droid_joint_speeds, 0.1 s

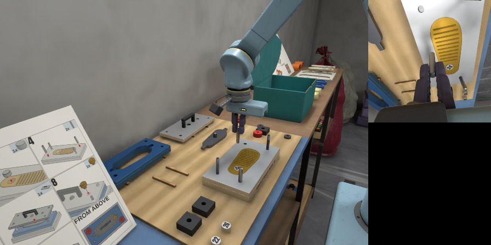R joints 17 19 13 123 -18 44 80, 453 -41 123, 0 0 -100, -100 1 0, 9. Torso joints 516. Camera 194 570 432, 54 -74 -40, -82 -57 -5

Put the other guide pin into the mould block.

[0.64, 0.18, 0.26, -0.10, -0.21, -0.06, -0.21, 1.00, -0.006]
